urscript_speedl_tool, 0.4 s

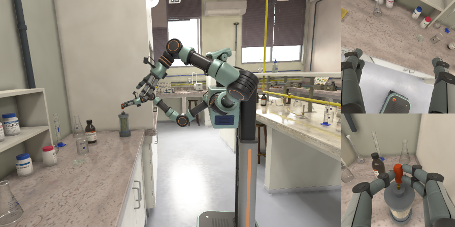R -389 242 1657, -96 27 -4, -5 0 100, 9, tips 0 -13 144, 12 14 146, -12 13 146. L -133 72 920, -68 73 -3, -27 -21 94, 126, tips 0 75 145, 12 -74 147, -12 -74 147. Base. Camera 493, -1 19 98, 100 4 0

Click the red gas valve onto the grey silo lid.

speedl(in_tool([-0.005, -0.002, -0.001, 0.01, -0.02, 0.03]), a=5) # right
rq_move(255) # right
set_thumb([0.000, 0.000, 0.000]) # right
set_index([0.000, 0.000, 0.000]) # right
set_middle([0.000, 0.000, 0.000]) # right
speedl(in_tool([0.000, 0.000, 0.000, 0.00, 0.00, 0.00]), a=5) # left
rq_move(0) # left
set_thumb([0.000, 0.000, 0.000]) # left
set_index([0.000, 0.000, 0.000]) # left
set_middle([0.000, 0.000, 0.000]) # left
set_base([0.000, 0.000, 0.000])
